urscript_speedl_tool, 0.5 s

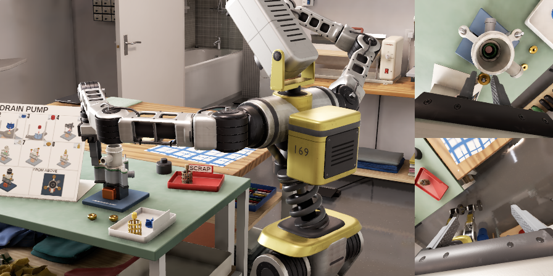R 258 345 2044, 0 100 0, 74 0 68, 110. L -333 571 1760, 5 100 0, -8 0 -100, 31. Base. Camera 704, 0 27 96, 100 0 0

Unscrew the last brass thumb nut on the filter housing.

speedl(in_tool([0.000, 0.000, 0.000, 0.00, 0.00, 0.00]), a=5) # right
rq_move(0) # right
speedl(in_tool([0.000, 0.000, -0.001, 0.00, 0.00, 0.00]), a=5) # left
rq_move(255) # left
set_base([0.000, 0.000, 0.000])
